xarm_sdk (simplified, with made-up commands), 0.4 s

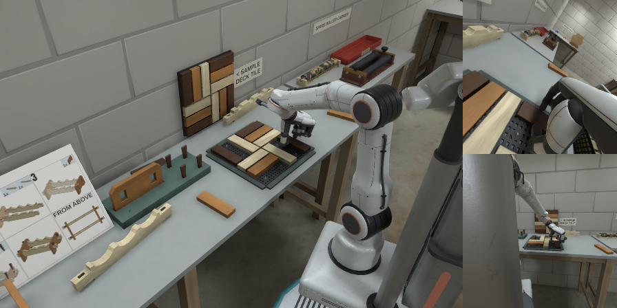R 429 -360 870, 3 -3 -100, -28 -96 2, 22, tips 24 34 156, 25 91 157, 9 63 89, -15 61 80, -32 60 72. Base. Camera 37 882 1787, 38 -70 -61, -88 -48 -1
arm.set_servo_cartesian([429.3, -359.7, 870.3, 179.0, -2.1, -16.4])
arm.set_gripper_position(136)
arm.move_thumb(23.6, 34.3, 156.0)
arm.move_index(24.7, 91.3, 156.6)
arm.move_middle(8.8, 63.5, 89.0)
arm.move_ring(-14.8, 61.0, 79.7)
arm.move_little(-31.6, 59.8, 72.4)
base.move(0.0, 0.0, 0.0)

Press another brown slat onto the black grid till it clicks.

arm.set_servo_cartesian([429.0, -360.6, 871.7, 179.0, -2.2, -16.4])
arm.set_gripper_position(176)
arm.move_thumb(22.7, 29.5, 156.0)
arm.move_index(24.3, 98.0, 156.5)
arm.move_middle(8.8, 62.5, 92.0)
arm.move_ring(-14.8, 60.0, 81.7)
arm.move_little(-31.6, 58.8, 74.4)
base.move(0.1, -0.1, 0.0)
